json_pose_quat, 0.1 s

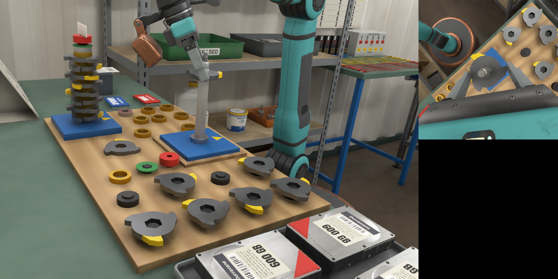R 528 291 1066, -43 14 -89, 31 95 0, 81. Camera 833 1107 1255, -35 -86 -38, -93 35 8
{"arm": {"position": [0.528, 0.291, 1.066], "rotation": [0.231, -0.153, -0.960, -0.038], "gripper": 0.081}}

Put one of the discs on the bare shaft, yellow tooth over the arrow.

{"arm": {"position": [0.527, 0.291, 1.021], "rotation": [0.233, -0.155, -0.960, -0.029], "gripper": 0.067}}
